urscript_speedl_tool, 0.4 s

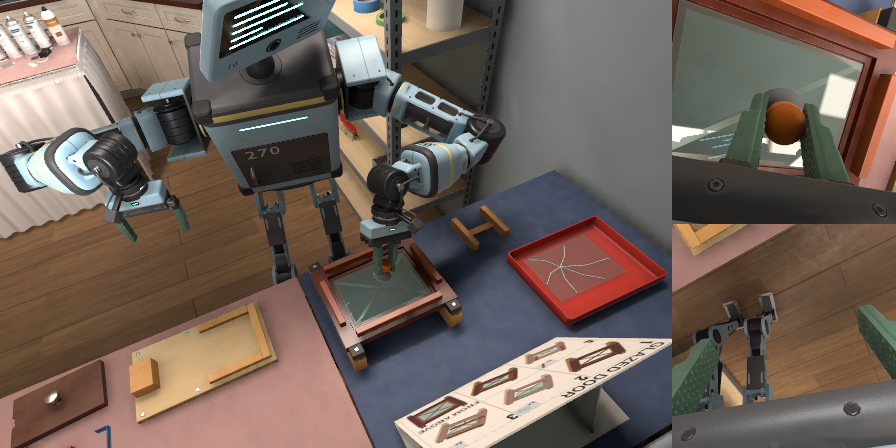R -473 626 604, 0 100 -1, -98 0 -18, 110. L 30 771 567, -8 90 -42, -87 -27 -41, 26. Base. Camera 904, -8 73 68, 99 11 0

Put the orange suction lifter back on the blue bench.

speedl(in_tool([0.000, 0.000, 0.000, 0.00, 0.00, 0.00]), a=5) # right
rq_move(0) # right
speedl(in_tool([0.004, -0.208, -0.076, 0.20, 0.03, -0.19]), a=5) # left
rq_move(255) # left
set_base([0.000, 0.000, 0.000])
